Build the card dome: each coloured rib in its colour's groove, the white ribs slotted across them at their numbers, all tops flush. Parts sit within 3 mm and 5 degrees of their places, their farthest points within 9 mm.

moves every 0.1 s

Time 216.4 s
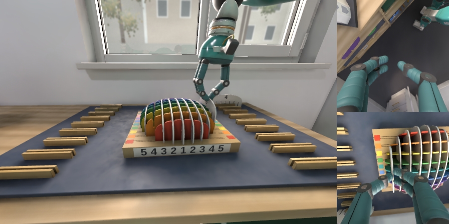C521 R528517334492600498401492493000t500492645i512508646m488508646e602453307 L374482216495600504573506432020t500519645i512482647m488482647e389447144 E479521

R500505500
R500505500
R499505500
R499505500
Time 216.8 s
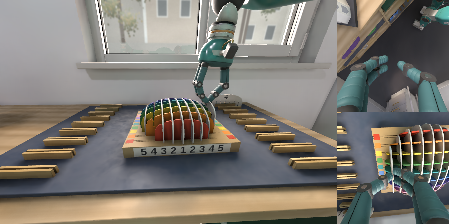C521 R528519334492600498401492493000t500492645i512508646m488508646e602454308 L374482216495600504573506432020t500519645i512482647m488482647e389447144 E479521

R500505500
R500505500
R500505500
hold
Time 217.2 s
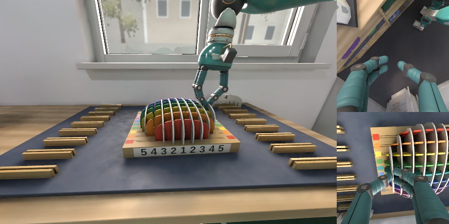C521 R528521334493600498401492493000t500492645i512508646m488508646e602455308 L374482216495600504573506432020t500519645i512482647m488482647e389447144 E479521

hold
hold
hold
Rt500504498i500497499m500497499
